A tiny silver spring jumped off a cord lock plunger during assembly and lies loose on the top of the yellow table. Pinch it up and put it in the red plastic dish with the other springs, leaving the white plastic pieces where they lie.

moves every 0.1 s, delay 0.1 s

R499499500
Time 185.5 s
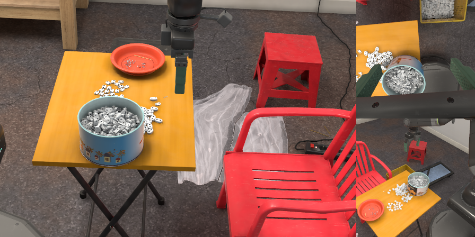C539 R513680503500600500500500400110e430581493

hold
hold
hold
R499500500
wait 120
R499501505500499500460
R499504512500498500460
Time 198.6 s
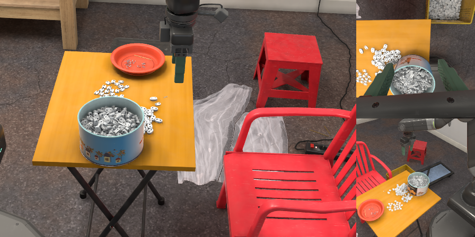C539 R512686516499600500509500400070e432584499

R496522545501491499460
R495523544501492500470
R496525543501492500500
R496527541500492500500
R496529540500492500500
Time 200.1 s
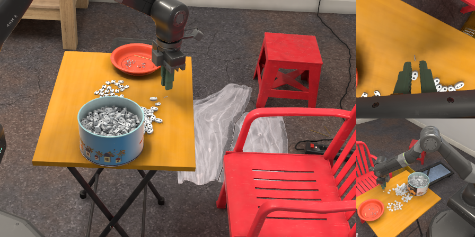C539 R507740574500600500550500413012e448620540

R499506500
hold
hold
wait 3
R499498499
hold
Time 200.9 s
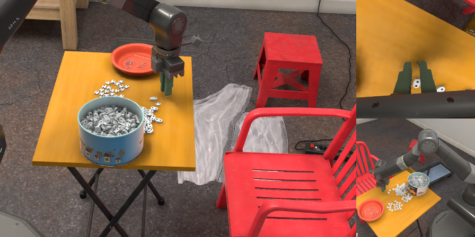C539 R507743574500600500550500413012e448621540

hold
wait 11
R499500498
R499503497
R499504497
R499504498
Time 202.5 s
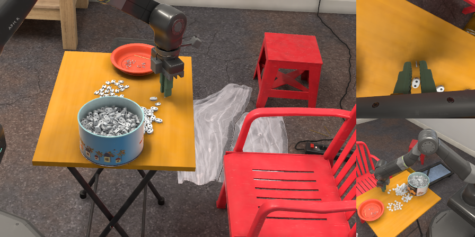C539 R506744573500600500550500413012e448621540

R499504499
R499504499
R499504499
R499503500
R499502500
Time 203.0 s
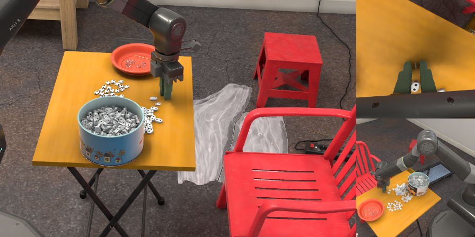C539 R506746573500600500550500413012e449622541

R500503500
R500499500
hold
hold
R499499499
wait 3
R499499499500499500497
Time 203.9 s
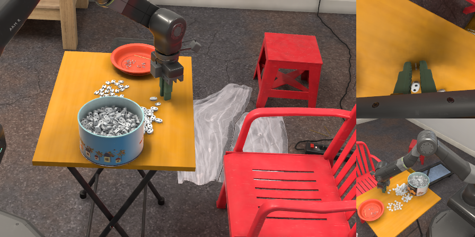C539 R506747573500600500550500413012e449622541

hold
R500499499500500500500
hold
R499499500500500500497
R499499500
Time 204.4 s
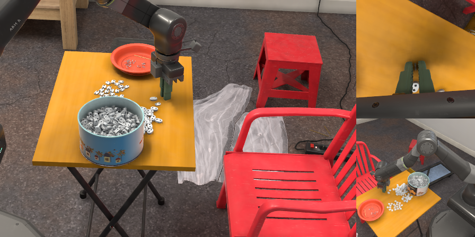C539 R506747573500600500550500414001e449622541

R499499500500500500497
R500499499
hold
R500499499500500500509
R499499500
hold
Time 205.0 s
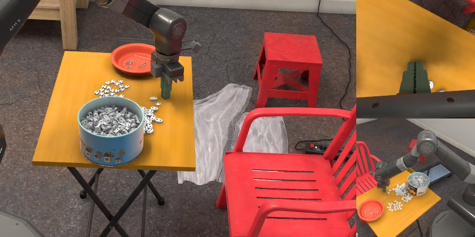C539 R506746573500600500550500414001e449623541

hold
hold
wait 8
R499495500
R498490501
R494484507
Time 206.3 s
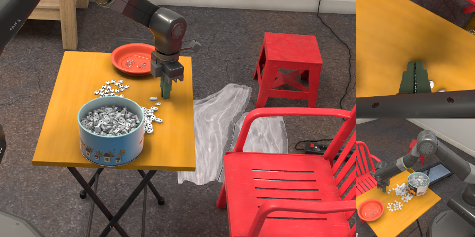C539 R506746573500600500550500414001e449622541

R488481514
R482482523
R477485530
R474490534
R473494535
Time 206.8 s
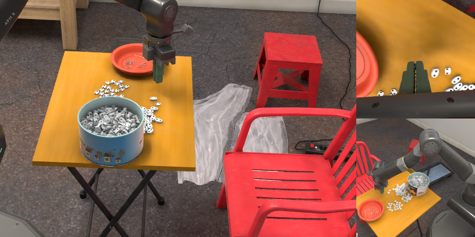C539 R499737583500600500551500414001e441617544

R473497535
R474499534
R477501529
R482503523
R488503516501500500500
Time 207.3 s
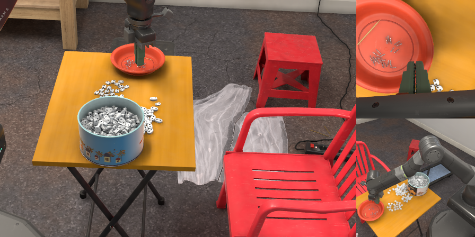C539 R485736601500600499550499414001e432619553

R492502509
R496501504
hold
hold
hold
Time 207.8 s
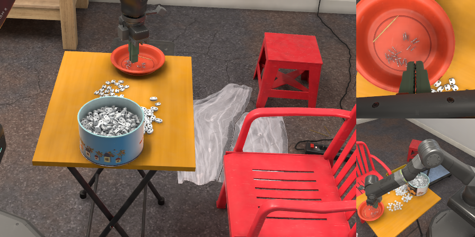C539 R481738607500600500550500414001e430621555

hold
hold
hold
R499499500
hold
hold
R500499499
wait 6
R499505499
R499512499
R500515500
R500513500
